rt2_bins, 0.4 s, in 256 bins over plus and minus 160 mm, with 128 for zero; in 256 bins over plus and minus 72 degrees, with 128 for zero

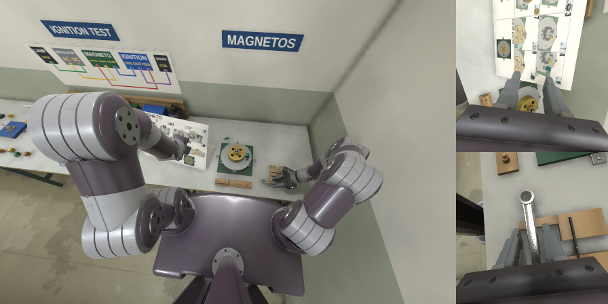R 327 -237 819, 0 59 -81, 100 0 0, 36. L 354 249 1096, 57 12 -81, 81 -25 53, 40. Base. Camera 8 7 1687, 49 6 -87, 11 -99 0

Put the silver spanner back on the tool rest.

0 128 121 147 128 128 128 158 128 128 128 128 128 128 146 128 128 128
